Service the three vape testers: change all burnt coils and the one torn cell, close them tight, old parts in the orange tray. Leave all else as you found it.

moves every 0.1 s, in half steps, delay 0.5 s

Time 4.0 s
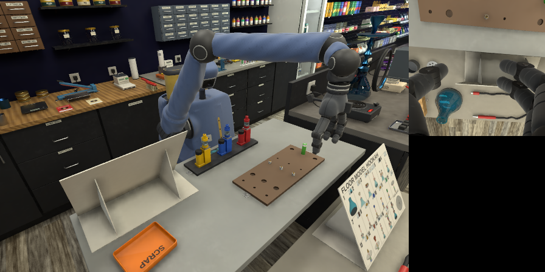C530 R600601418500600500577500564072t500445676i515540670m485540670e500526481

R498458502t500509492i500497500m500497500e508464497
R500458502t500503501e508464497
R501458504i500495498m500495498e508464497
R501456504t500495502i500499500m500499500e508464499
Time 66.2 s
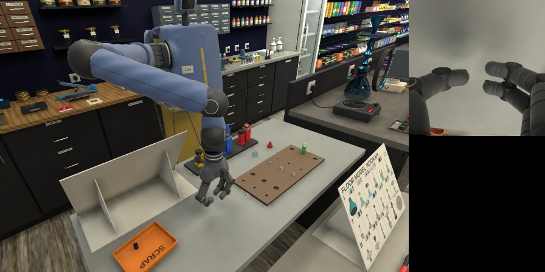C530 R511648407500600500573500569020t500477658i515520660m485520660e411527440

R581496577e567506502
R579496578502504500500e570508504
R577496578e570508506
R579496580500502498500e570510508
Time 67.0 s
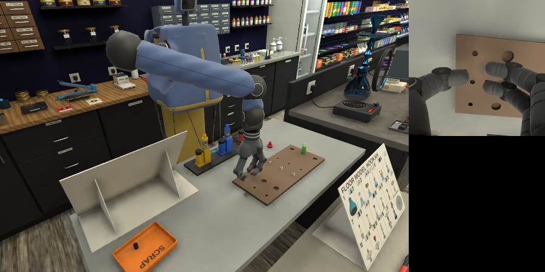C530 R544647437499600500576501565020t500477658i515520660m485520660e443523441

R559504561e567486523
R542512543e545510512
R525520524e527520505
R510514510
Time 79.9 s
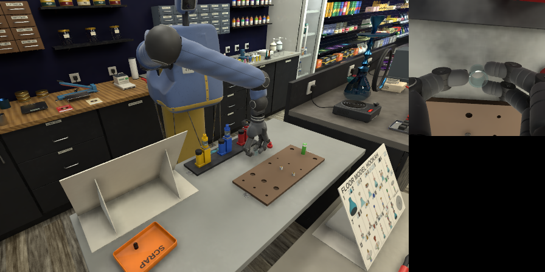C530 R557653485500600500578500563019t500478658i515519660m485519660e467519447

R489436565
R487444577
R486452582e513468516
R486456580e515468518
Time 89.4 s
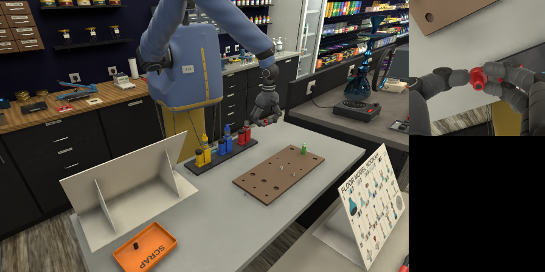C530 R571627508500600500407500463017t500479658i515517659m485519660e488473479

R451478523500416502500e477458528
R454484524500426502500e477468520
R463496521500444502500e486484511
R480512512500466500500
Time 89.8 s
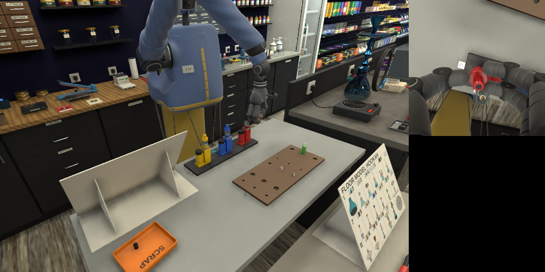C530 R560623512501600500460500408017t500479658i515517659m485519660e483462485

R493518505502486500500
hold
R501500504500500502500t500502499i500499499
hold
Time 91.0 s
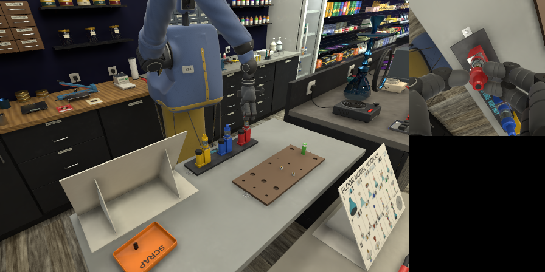C530 R551624517500600500512500401017t500478658i515517659m485519660e480456489

R500502502500524500500e503506493
R500500502500548500500
R500500502500570500500t500505498i500498499m500496498
R500500502500586500500m500495498e492522475
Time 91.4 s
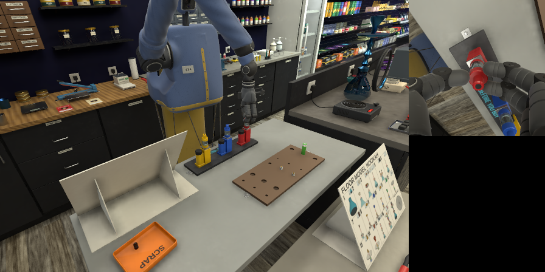C530 R551626517500600500513500401017t500478658i515517659m485519660e482458489

R500500502500594500500t500505498
R498498502500596500500e492522475
R499500504500598500500i500498499
R499500504500596500500
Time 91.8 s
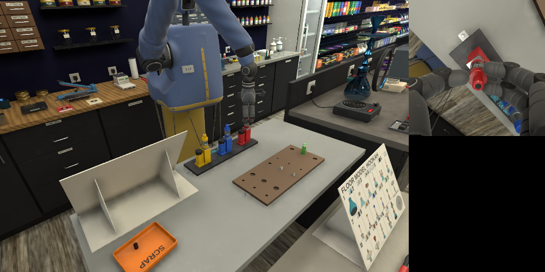C530 R551626517501600500472500404017t500478658i515517659m485519659e481460486

R499498504500594500500e494524477
R499500504500596502500
R499500506500596502500e497524480
R499500506498594500500
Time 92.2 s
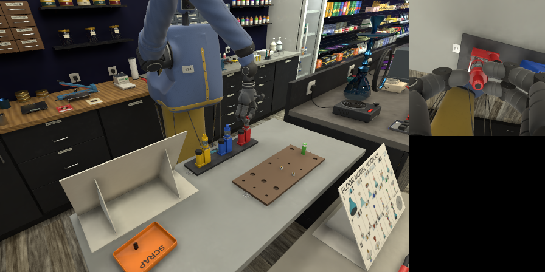C530 R551626517501600500421501439017t500479658i515517659m485518659e479464481

R499498506498596500500e497524480
R499498506500596500500
R501500506500594500500e494524479
R501500508500594500500
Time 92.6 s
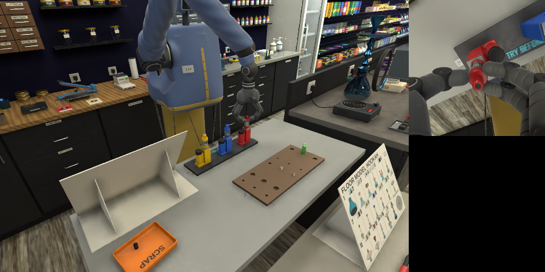C530 R551626516500600500401500514017t500479658i515517659m485518659e477469476

R501498508498596500500e499524484
R501500508500596500500e499524484
R503500508500596500500e497524482
R503498506500594502500e499526482
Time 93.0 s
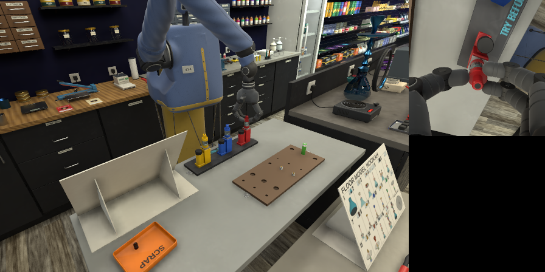C530 R551626516501600500435500576017t500478658i515517659m485518659e476473472

R503498506500594502500
R503500506500596500500e500526486
R503500506498594500500
R505498505500596500500
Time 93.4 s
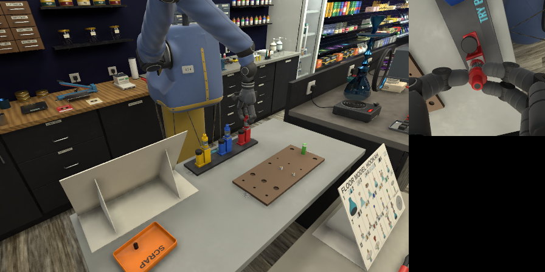C530 R551626517501600500501500600017t500478658i515516659m485518659e474478468

R505500505500596500500e495524483
R505500503500594500500
R505498503500594500500e498522488
R505498503500586500500
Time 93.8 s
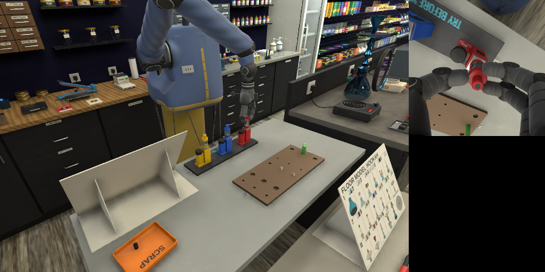C530 R550626517501600500559500580017t500478658i515516659m485518659e474482465

R503500504500574500500i500499500m500497499
R503500504500552500500t500503499m500499500
R503500504500528502500t500499500i500501500m500501500e502506498
R502500502500496502500t500498500i500502500m500502500
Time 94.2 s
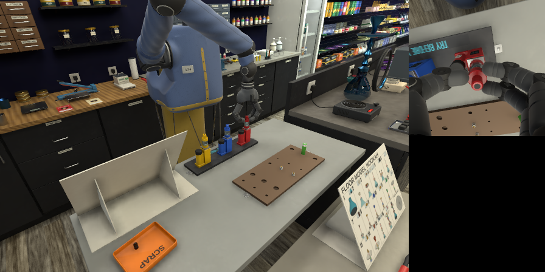C530 R551626517501600500597499522017t500478658i515516659m485517659e473487462

R502500502500464500500t500497500i500503500m500503500
R503498504500436500500t500497500i500504500m500504500e501488506
R500498502500414500500t500497500m500503500
R500498502500404500500e502480512
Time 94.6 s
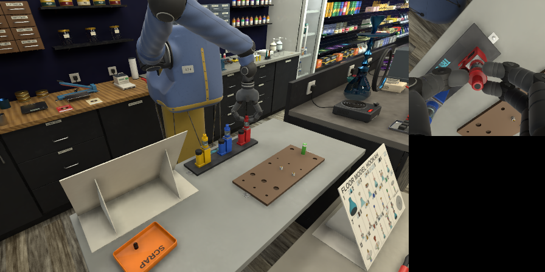C530 R551626517500600500598500482018t500477659i515517659m485518659e473490460

R500498502500404500500t500499500i500503500m500501500
R503496504498402500500t500501500m500501500e504478513
R501498504500404500500t500502500i500503501
R500498502500404500500m500501501e500480512
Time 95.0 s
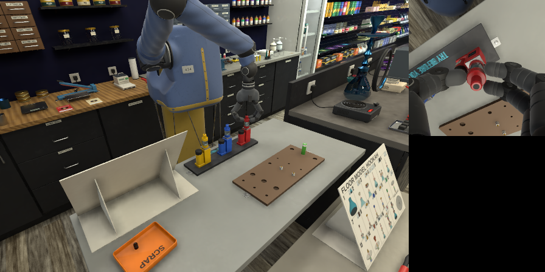C530 R551627517500600500594500533026t500473659i515520659m485522659e473487462

R500498502500404500500
R503498504500404500500m500501500e504480513
R501498504500404500500
R501496504500404500500e503480516
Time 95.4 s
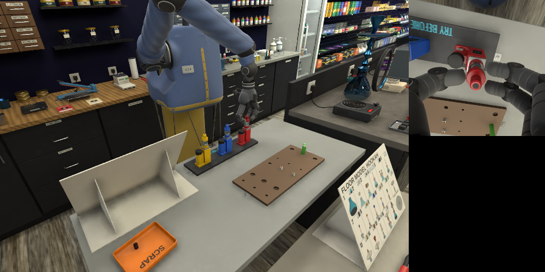C530 R551627517500600500548500588027t500474659i515523660m485523660e474483465

R500498502500404500500
R502498502500402500500e505480515
R500498502500404500500
R501498504500402498500e505480517
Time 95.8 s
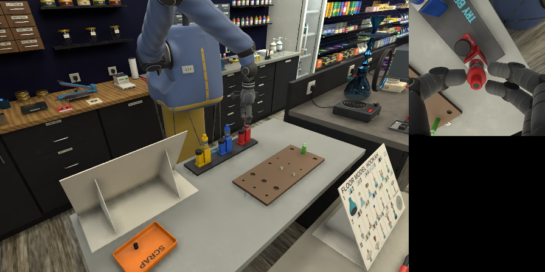C530 R551627517500600500487500599027t500474659i515524660m485524660e475478469

R501498504500402498500
R503496504500404500500e505480519
R500498502500404500500
R500498502500404500500e505482517
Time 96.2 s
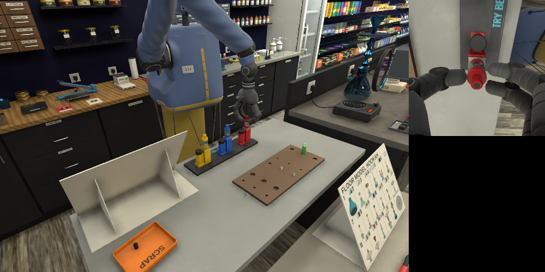C530 R551626517500600500424500566027t500474659i515524660m485524660e477473472

R500498502500404500500
R503498504500404500500e510480521
R500498502500402500500
R500498502500402500500
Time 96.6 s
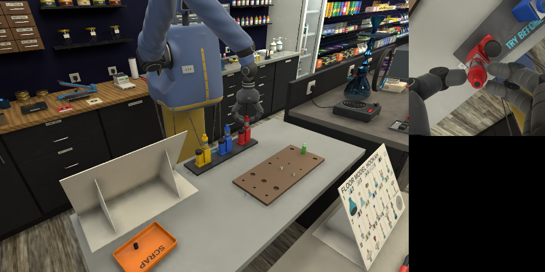C530 R551627517500600500400500498027t500474659i515524660m485524660e478468477

R501498504500404500500e508482521
R500498502500404498500
R501496504500404498500e508482523
R500498502500402500500
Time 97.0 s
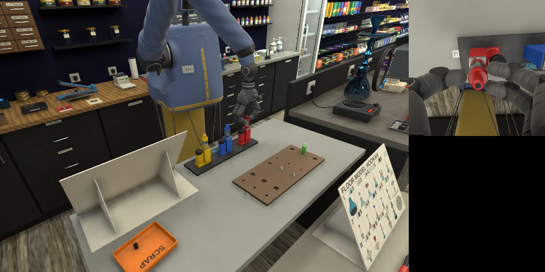C530 R551627517500600500433500426027t500474659i515524660m485524660e480463482

R502498502500404500500e510484525
R501500504500418500500
R500498502500434500500t500505500i500495500m500495500
R500496502500458500500
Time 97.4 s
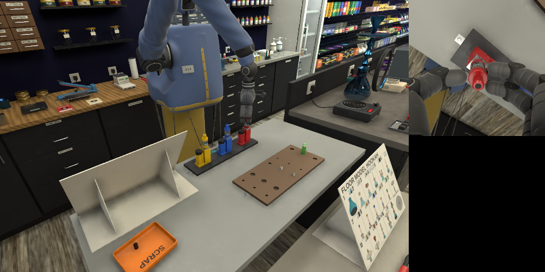C530 R551627517501600500490500401027t500474659i515524660m485524660e482459487

R500498502500480500500t500505500i500495500
R500498502500492500500t500499499i500495500m500495500
Rt500498499i500495500m500501500
Ri500495500m500501500
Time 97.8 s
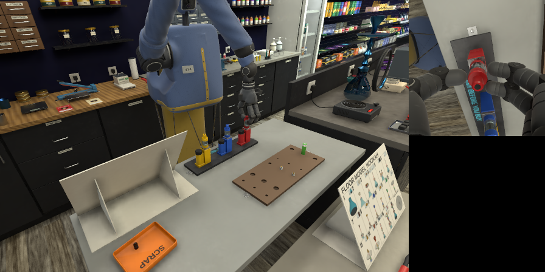C530 R551627517500600500550500413026t500475659i515523660m485523660e483456492

Rt500502499i500500499m500499499
Rt500505499i500499499m500496499
R501498504498508500500
R501498504498528500500i500498499
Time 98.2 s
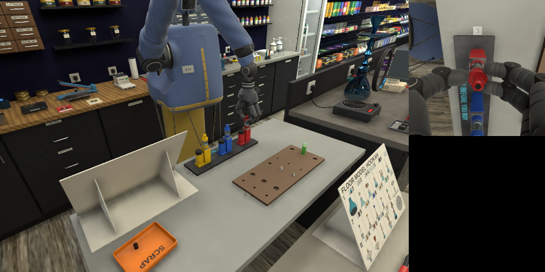C530 R551626517501600500558500419020t500476659i515517660m485519660e483455492

R502498502500552500500t500504498i500497498e497512484
R502498502500576500500t500504498m500496498
R500498502500590500500t500505497i500496498m500495498e492520475
R500498502500596500500t500506497m500494497
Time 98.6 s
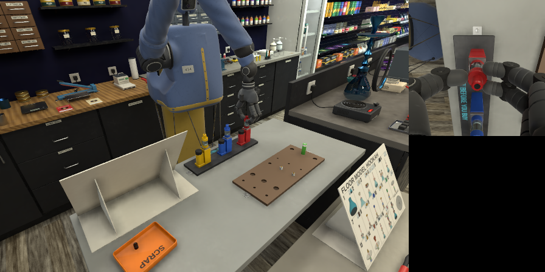C530 R551626517500600500556500417019t500477659i515517660m485519660e484456492

R501498504500596500500t500507497i500495498e491522473
R501498504500596500500
R501498504500598500500t500507497i500494498m500494498e491522473
R501498504500598500500
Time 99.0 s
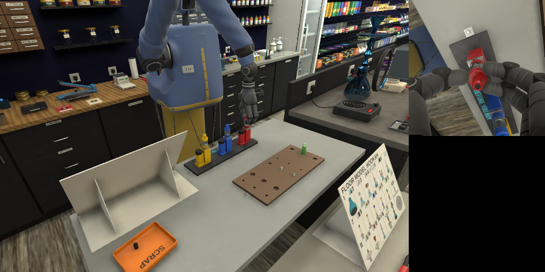C530 R551627517500600500507500400018t500477658i515517660m485519660e482458488

R501498504500596500500e492522477
R499498504500596500500
R499498504500598500500
R501498504500598500500e496524478
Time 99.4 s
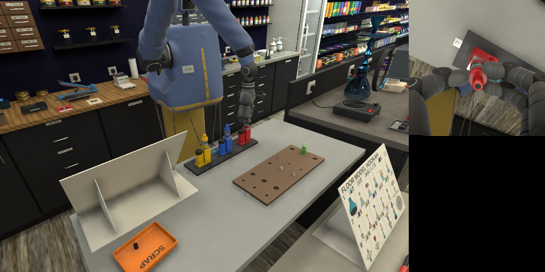C530 R551627517501600500432500426017t500478658i515516660m485518660e480463483

R501500506500596502500
R501498506498596500500
R501498506498596500500e495524481
R501500506500596500500
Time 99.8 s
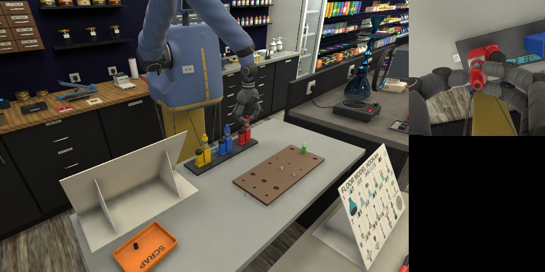C530 R551627517501600500401501490016t500478659i515516660m485518660e477468477

R501498506500598500500e495524481
R501498506500596500500
R501500506500596500500e497522482
R501500506500598500500
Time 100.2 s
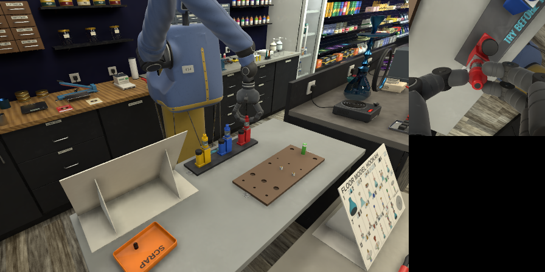C530 R551627517500600500419500559016t500478659i515516660m485517660e477472473

R503498506500598500500e500526486
R503498506500598500500
R503498506500596500500e497524484
R503500506500596502500
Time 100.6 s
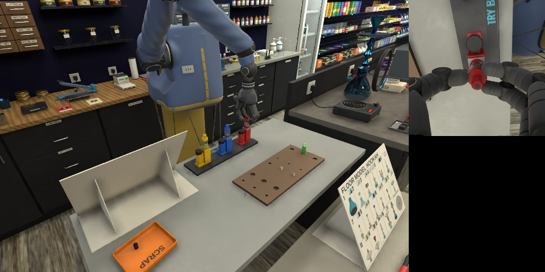C530 R551627517501600500478500598016t500477659i515516660m485517660e475477469

R503500506500598502500e500524486
R503498504500596500500
R503498504498596500500
R503500504498596500500e497524484
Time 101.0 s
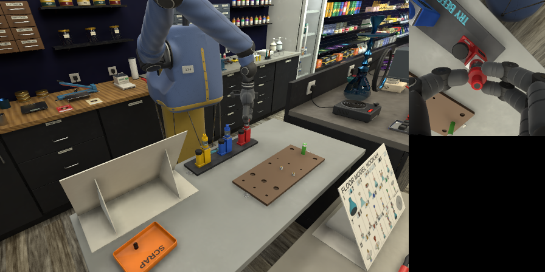C530 R551626517501600500549500587016t500477659i515515660m485517660e474481466

R503500504500588500500
R503498504500576500500i500496498e496516490
R503498504500556500500t500504499i500498499m500498499
R503500504500530500500t500499500i500499500m500500499
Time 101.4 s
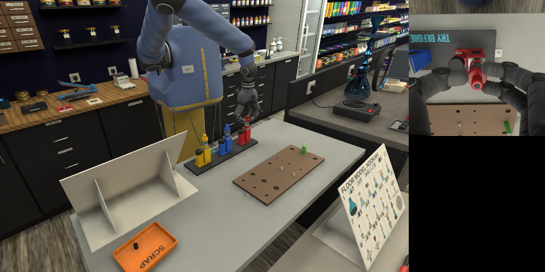C530 R551627517500600500595500532016t500477659i515515660m485517660e473487462

R503500504500498500500t500498500i500502500m500502500
R503498504500466500500t500497500i500503500m500503500
R501498504498438500500t500497500i500505500m500504500e504486510
R500500502498416500500t500497500m500504500
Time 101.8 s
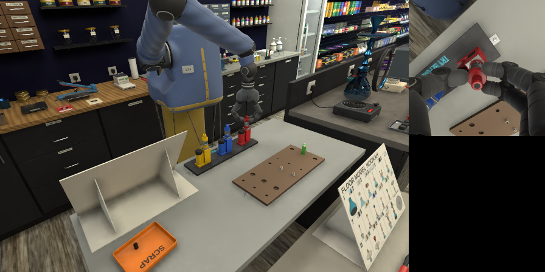C530 R551627517501600500599499486017t500477659i515515660m485517660e473490460

R501498504500406500500i500504500m500504500e502480512
R500498502500404502500t500501499i500504500
R500496502500402500500i500504500e502478514
R500498502500404500500t500502500
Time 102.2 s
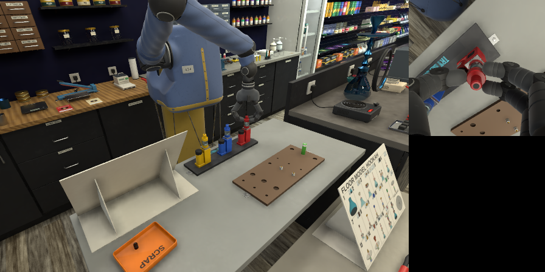C530 R551627517501600499599499514024t500473659i515519660m485520659e473489461

R500498502500404500500e502482512
R501498504500404500500
R503498504500402500500e504480513
R500498502500402500500t500501500
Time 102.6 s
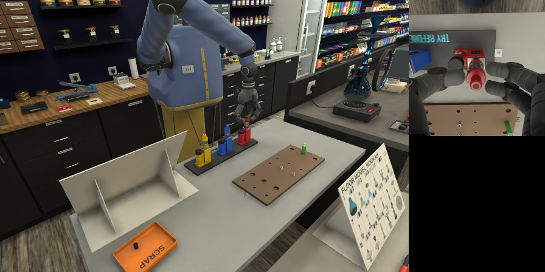C530 R551627517501600500564500576028t500473658i515523660m485524660e474484464

R503498504500404500500e503480516
R501498504500404500500
R500498502500402500500e505480515
R500496502500404500500
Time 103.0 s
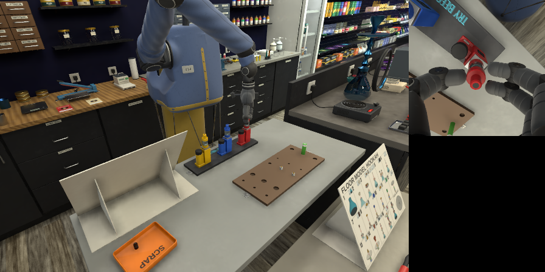C530 R551627517500600500497500600028t500474659i515524660m485524660e475479467

R503498504500404498500e505480517
R500498502500404498500
R500496502500402500500
R500498502500404500500e507482519
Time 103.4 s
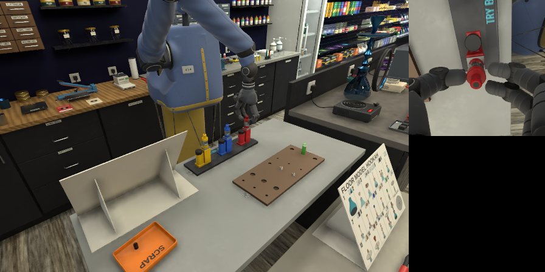C530 R551627517500600500438500579027t500474659i515524660m485524660e476474471

R503500504500404500500
R501498504500404500500
R501498504500402500500e507482519
R500498502500402498500
